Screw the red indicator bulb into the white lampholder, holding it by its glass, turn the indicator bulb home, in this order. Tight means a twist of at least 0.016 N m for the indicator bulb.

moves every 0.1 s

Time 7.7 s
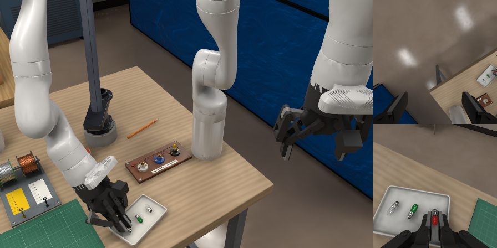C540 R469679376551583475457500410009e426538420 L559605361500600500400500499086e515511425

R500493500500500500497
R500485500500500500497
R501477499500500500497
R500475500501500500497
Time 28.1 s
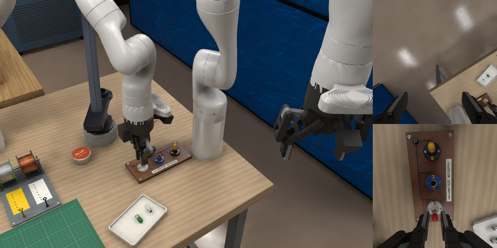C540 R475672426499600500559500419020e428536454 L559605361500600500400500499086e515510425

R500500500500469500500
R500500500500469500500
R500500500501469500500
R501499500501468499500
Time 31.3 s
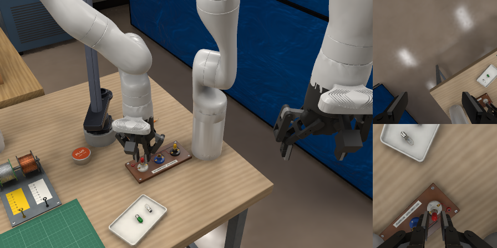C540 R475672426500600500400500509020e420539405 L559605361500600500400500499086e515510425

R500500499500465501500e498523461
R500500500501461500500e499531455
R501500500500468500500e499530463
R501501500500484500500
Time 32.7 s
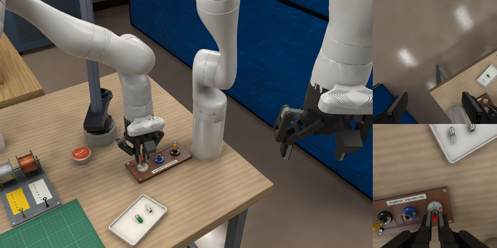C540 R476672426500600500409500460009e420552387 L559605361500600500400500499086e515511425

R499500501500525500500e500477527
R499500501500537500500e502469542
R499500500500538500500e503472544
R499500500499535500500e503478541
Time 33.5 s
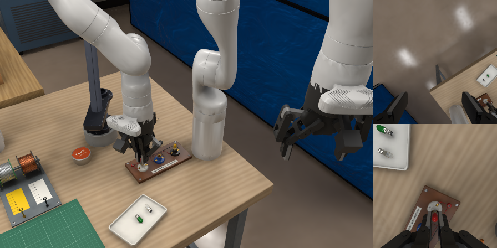C540 R475672426500600500415500553009e421536413 L559605361500600500400500499086e515511425

R500500500500532500500e502496515
R500500500499531500500
R500500500499531500500
R500500500500532500500
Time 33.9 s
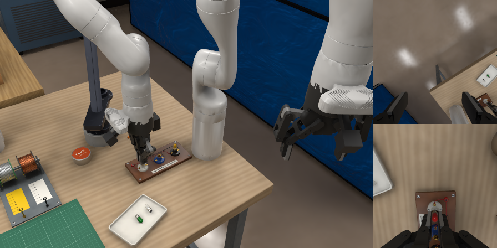C540 R475672426500600500451500587009e422535420 L559605361500600500400500499086e515511425

R500500500500532500500
R500500500499532500500
R500500500499532500500
R500500500500532500500
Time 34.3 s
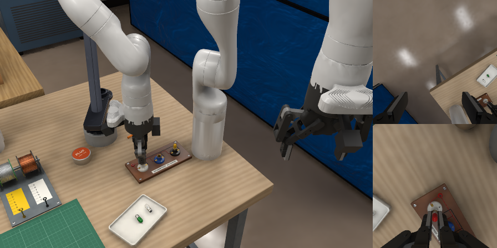C540 R475672426500600500499500600009e423533425 L559605361500600500400500499086e515511425

R500500500500532500500
R500500500499532500500
R500500500499532501500
R500500500500532501500
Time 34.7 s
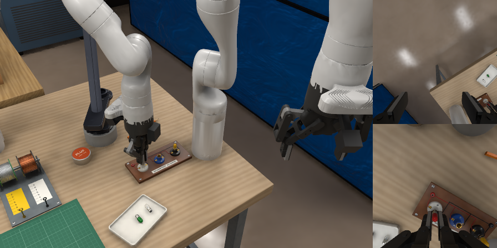C540 R475672426500600500547500588009e424533431 L559605361500600500400500499086e515511425

R500500500500533500500
R500500500499533500500
R500500500499532500500
R500500500499532500500
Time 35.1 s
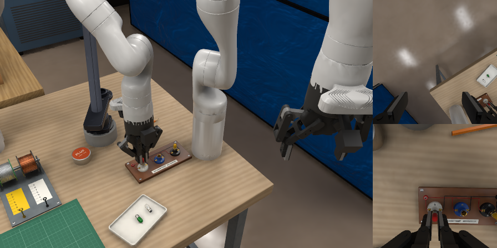C540 R475672426500600500584500554009e425533437 L559605361500600500400500499086e515511425

R500500500500532500500
R500500500500531501500
R500500500499532501500
R500500500499532500500
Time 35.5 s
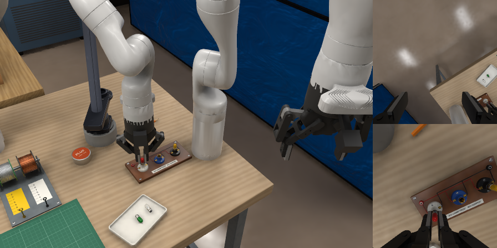C540 R476672426500600500600500507009e426534443 L559605361500600500400500499086e515511425

R499500500500532500500
R500500500500532500500
R500500500500532501500
R500500500500531501500
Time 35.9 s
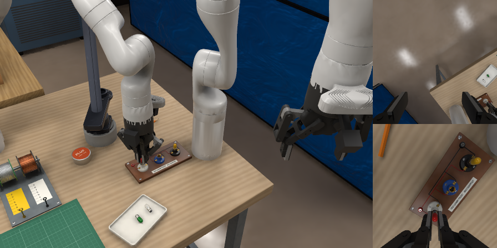C540 R476672426500600500591500459009e427535449 L559605361500600500400500499086e515511425

R499500500499531500500
R499500500499532500500
R499500500500532501500
R500500500500531501500
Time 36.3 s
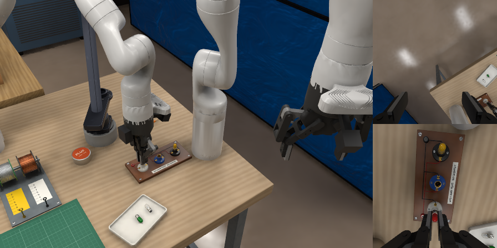C540 R476672426500600500561500420009e428536455 L559605361500600500400500499086e515511425

R499500500500531501500e504507516
R499500500500531500500e504507516
R499500500500530500500
R499500500500530501500
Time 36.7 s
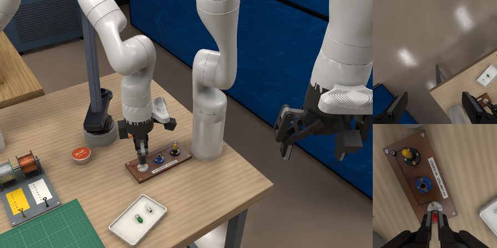C540 R476672426500600500517500401009e430539461 L559605361500600500400500499086e515511425

R499500500500530501500
R499500500500530500500
R499500500500530500500
R500500500500528501511
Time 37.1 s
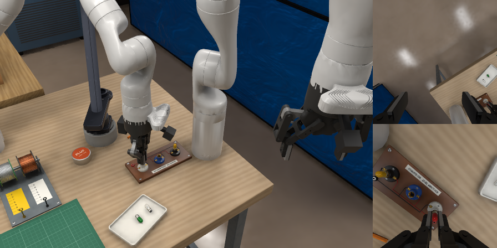C540 R476672426500600500471500404009e431541466 L559605361500600500400500499086e515511425

R500500500500518501500
hold
hold
R500500500500498500500
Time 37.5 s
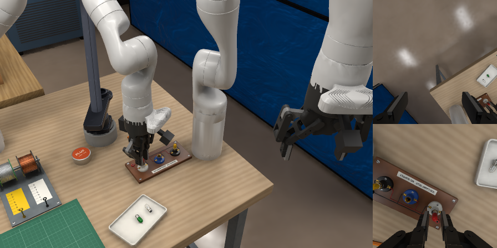C540 R475672426500600500456500410020e432543468 L559605361500600500400500499086e515511425

R500500500500488500500e497493488
R500500500500476500500e493487476
R501499499500470500500e494488477
R500499500500469500500
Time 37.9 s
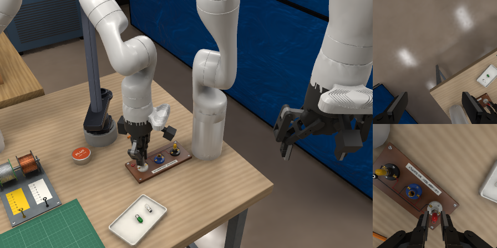C540 R475672426499600500485500401020e430539461 L559605361500600500400500499086e515510425

R500499500500469500500
R500500500500469500500
R500500499500469500500
R500499500500469500500
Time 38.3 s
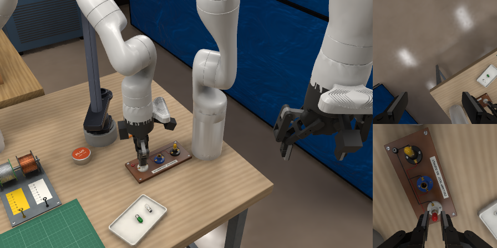C540 R475672426499600500532500405020e428537455 L559605361500600500400500499086e515510425

R501500500500469500500
R501500500500469500500
R499500500500469500500
R500499500500469499500
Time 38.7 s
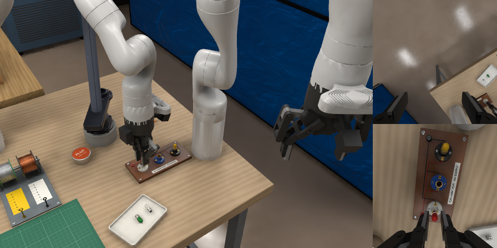C540 R475672426499600500573500432020e427535449 L559605361500600500400500499086e515510425

R500500500501469500500
R500500500501468500500
R500500500500468500500
R500500501500468500500
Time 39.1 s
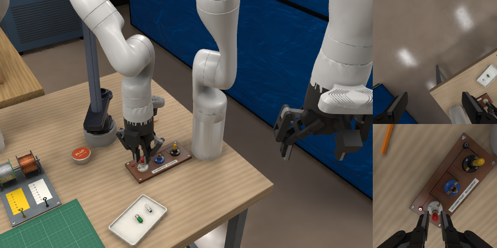C540 R475672426499600500597501474020e426534443 L559605361500600500400500499086e515510425

R500500500500468500500
R500500499500467500500
R500500500500467500500
R500500501500468500500
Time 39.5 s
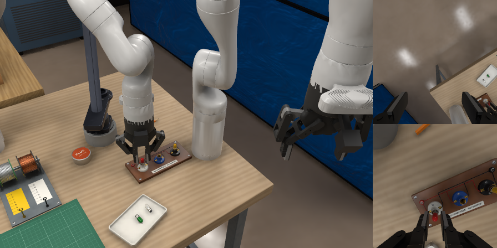C540 R475672426499600500597501525020e425533437 L559605361500600500400500499086e515510425

R500500500501468500500
R500500500501468499500
R500500499500468500500
R500500501500467500500
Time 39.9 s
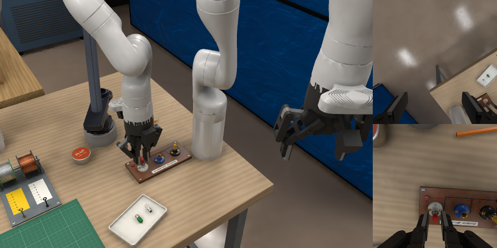C540 R475672426499600500573501568020e424533431 L559605361500600500400500499086e515510425

R500500500500467500500
R499501500500468500500
R500500500501468500500
R500500500501468500500
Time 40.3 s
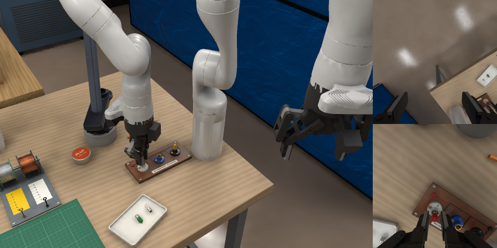C540 R475672426499600500530500595020e423534425 L559605361500600500400500499086e515510425

R500500500500468500500
R500500500500468500500
R500500499500468500500
R500500500500467500500
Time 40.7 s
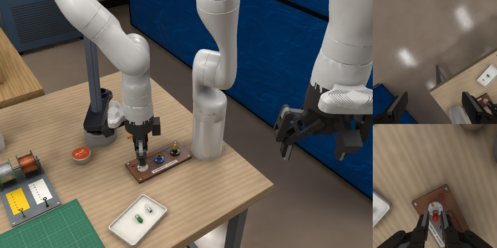C540 R476672426500600499481501598020e422535419 L559605361500600500400500499086e515510425

R500500501501467500500
R500500500501468500500
R500500499500469500500
R500500500500469500500
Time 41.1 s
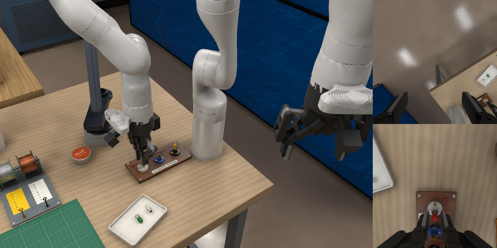C540 R476672426500600500436500577020e421537413 L559605361500600500400500499086e515510425

R500500500500469500500
R500500500500469500500
R500500501500468500500
R499501499500468500500
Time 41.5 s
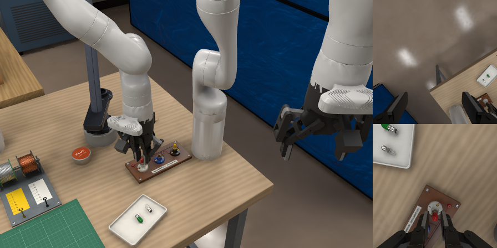C540 R475672426500600499407500538020e421539407 L559605361500600500400500499086e515510425

R499501500501469501500e499512477
R500500500501469501500e499519468
R501500500500467500500e499525463
R501501500500464500500e500532460
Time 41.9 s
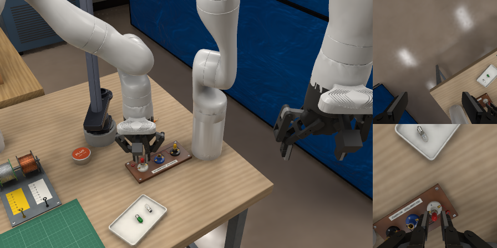C540 R475672426500600500401500488020e420546394 L559605361500600500400500499086e515510425

R500501500500463500500e501537460
R501500499500474500500e500528472
R500500500500490500500e501513489
hold
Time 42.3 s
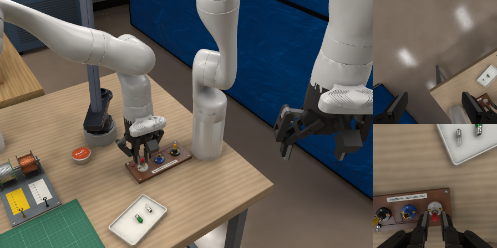C540 R476672426500600500412500452020e420557382 L559605361500600500400500499086e515510425

hold
R500501500500500500487
hold
R500500500
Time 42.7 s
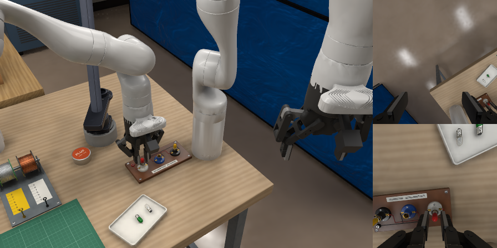C540 R475672426500600500412500452015e420558382 L559605361500600500400500499086e515511425

hold
R500500500500501500500
R500500500500512500500e500485513
R499500500500528500497e500468532
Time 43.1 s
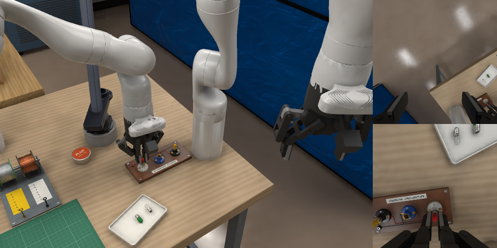C540 R475672426500600500409500459009e420555384 L559605361500600500400500499086e515511425

R499500500500538500500e501463542
R499500500499539500500e502466546
R499500500499538500500e503472547
R499500500499537500500e503478543
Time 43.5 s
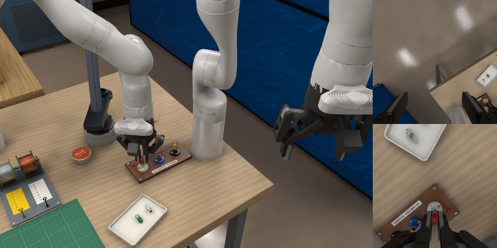C540 R475672426500600500401500516009e421541403 L559605361500600500400500499086e515511425

R500500500499534500500e503486531
R500500500499532500500e502492520
R500500500499531500500e501494516
R500500500500531500500
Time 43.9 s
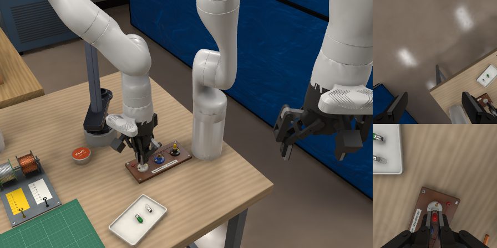C540 R475672426500600500422500563009e422537413 L559605361500600500400500499086e515511425

R500500500500532500500
R500500500499532500500
R500500500499532500500
R500500500499531500500
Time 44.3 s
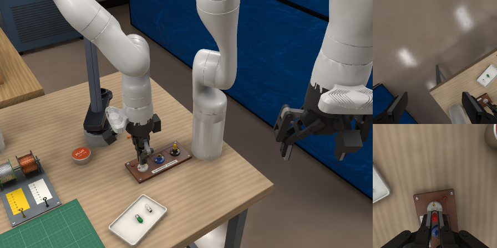C540 R475672426500600500462500592009e422535419 L559605361500600500400500499086e515511425

R500500500499531500500
R500500500500532500500
R500500500500533500500
R500500500499533500500
